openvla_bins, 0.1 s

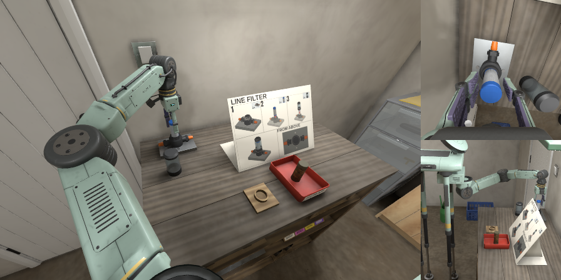R -164 -62 682, 0 78 63, 49 55 -68, 50. Base. Head -21 39. Camera 508, 0 -78 -63

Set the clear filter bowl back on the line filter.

128 125 126 128 121 122 107 128 128 128 128 128
